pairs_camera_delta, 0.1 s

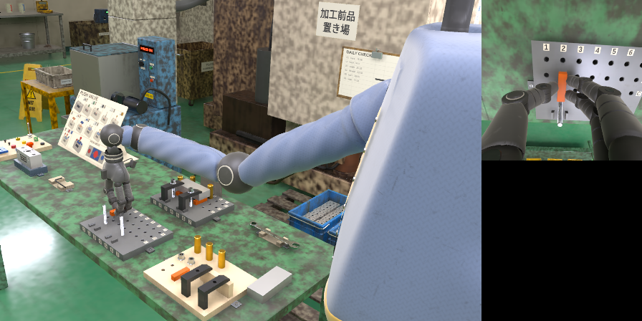R -426 162 1601, -3 92 38, 72 28 -63, 11, tips 0 -17 176, 15 17 178, -15 16 178. Base. Camera 825, 4 -92 -38

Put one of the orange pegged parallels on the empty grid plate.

position x=-2 y=+3 z=-1 rotation rx=-0.1 ry=+0.0 rz=+0.2 grip=-11 thumb thumb_x=+0 thumb_y=+10 thumb_z=-4 index index_x=+0 index_y=-8 index_z=-3 middle middle_x=+0 middle_y=-8 middle_z=-3
